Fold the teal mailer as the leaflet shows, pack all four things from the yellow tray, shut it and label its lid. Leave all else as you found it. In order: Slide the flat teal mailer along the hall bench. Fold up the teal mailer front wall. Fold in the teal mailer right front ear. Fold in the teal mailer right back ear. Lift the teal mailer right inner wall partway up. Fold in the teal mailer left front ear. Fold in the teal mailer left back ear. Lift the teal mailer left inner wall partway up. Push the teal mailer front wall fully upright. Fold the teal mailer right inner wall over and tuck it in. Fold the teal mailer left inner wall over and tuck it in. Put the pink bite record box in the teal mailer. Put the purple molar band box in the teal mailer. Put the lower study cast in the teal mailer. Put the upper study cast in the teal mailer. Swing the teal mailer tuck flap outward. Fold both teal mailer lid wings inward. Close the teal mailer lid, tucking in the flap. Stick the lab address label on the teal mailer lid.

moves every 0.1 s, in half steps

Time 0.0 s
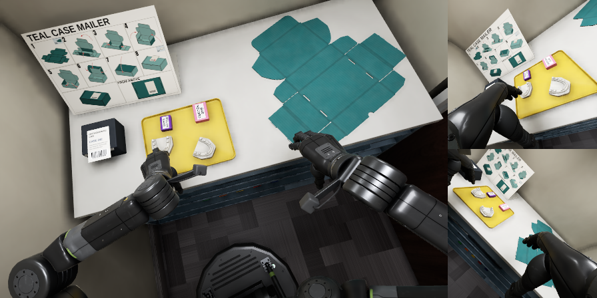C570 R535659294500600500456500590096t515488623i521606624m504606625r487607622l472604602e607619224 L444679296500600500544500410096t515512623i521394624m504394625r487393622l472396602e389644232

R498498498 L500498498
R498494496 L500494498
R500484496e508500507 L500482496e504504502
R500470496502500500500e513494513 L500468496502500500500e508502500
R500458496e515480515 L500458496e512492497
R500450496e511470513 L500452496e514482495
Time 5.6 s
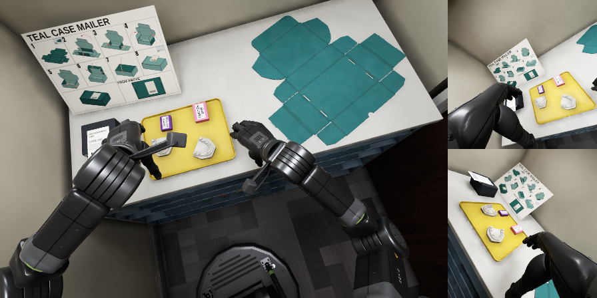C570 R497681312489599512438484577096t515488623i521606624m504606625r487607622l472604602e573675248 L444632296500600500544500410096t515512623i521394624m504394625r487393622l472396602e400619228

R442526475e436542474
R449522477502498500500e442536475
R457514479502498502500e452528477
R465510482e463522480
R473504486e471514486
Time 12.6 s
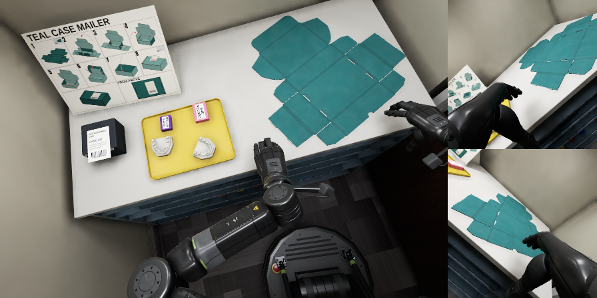C570 R608687326493598516463482591096t515488623i521606624m504606625r487607622l472604602e659684241 L517687303498598518510518402096t515512623i521394624m504394625r487393622l472396602e453642227

Lt534476501i501487494m500492499r500497499
Lt557446489i503478488m500478495r499488496l498496497
Lt552420469i505469477m500465486r497476488l494493495
Lt514413454i504475479m500469484r496473484l491487489
Lt484435462m500481487r497481487l491485486
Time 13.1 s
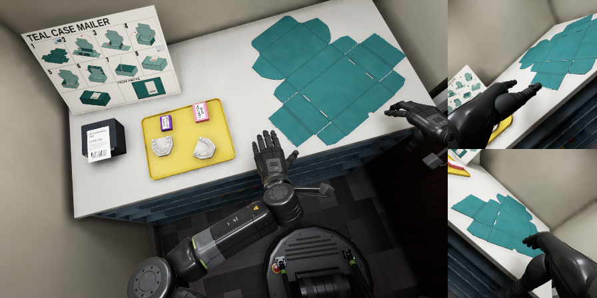C570 R608687326493598516463482591096t515488623i521606624m504606625r487607622l472604602e659684241 L517686303498598518510518402045t575419589i526363604m504356611r484366608l466388597e453642227

Li501494493m500490491r498490492l494489489
Lt489488493i501496495m501493493r499492491
Lt494496498l498496495
Rt505503501i500503499 Lt496498500l498495494
Rt534524502i501513494m500508499r500503499 Lt497498499m500499499
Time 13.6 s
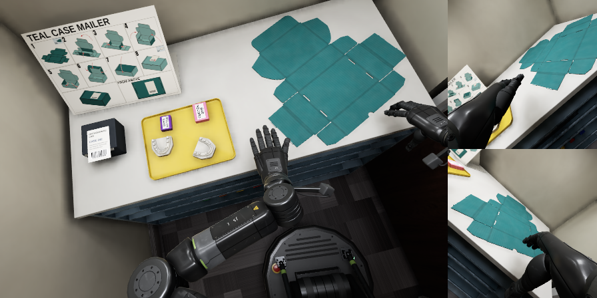C570 R608687326493598516463482591096t519490624i521607624m504607625r487607622l472604602e659684241 L517686303498598518510518402028t557397575i526361602m505347603r483356597l461380589e453642227

Rt557554489i503522488m500522494r499512496l498504497 Lr500499500
Rt552580469i505531477m500535486r497525488l494507495
Rt515587454i504525479m500532484r496527484l491513489 Lt501500500
Rt484565462m501521486r497519487l491516486
Rt478535479i501506493m501512489r498510492l494511489 Lt499500500
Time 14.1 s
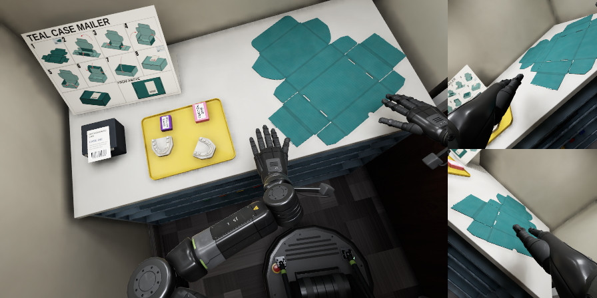C570 R608687326493598516463482591033t566596579i526639603m504648607r484638605l463617592e659684241 L517687303498598518510518402028t557397575i526360602m505347602r483355597l460379588e453642227

Ri501504495r499508492 Lt497499500
Rt493504498l498503496 Lt496498500
R507508522500498500500t496502499r499504495l498505494 L521506511500494500500t499499500
R516524561500492500500l499504494 L554524531500486498500
R524538597498488500500 L581540547498478498500e583560587
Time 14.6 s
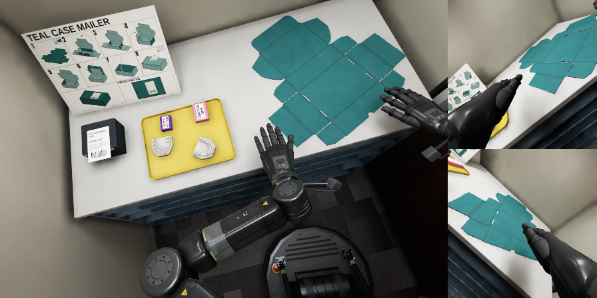C570 R610690333493598516460483590027t555604574i526639602m505653602r482645597l461621588e659683244 L524690306498598518517518403027t555396574i526360602m505347602r483355597l460379588e458646232

R529546610498488500500 L592546557498476500500t502501500e600560592
R529546610500488500500 L592544559498474502500t501500500e609554585
R527544609502488500500 L590542557500474500500e615548573
R525540607502488500500 L590540555500476500500e618538563
R525540607500488498500 L588542555500476500500e620530555
